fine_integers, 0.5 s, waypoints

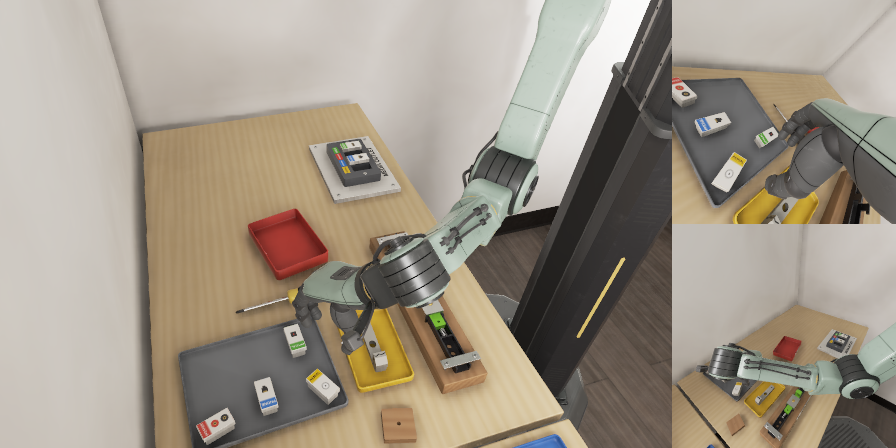R 455 410 87, 1 -2 -100, 79 -61 2, 63, tips 19 15 149, 31 98 150, 8 97 150, -14 48 80. Base. Camera 401 898 776, 7 -73 -68, -99 -10 1
45454,40967,8716,28015,13714,56,6294,1934,1533,14888,3114,9753,15008,795,9721,15024,-1352,4826,7953,0,0,0

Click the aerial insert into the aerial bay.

45727,47511,7505,28030,13707,247,6311,1939,1528,14888,3081,9763,15020,772,9762,15037,-1356,4899,7878,40,0,2
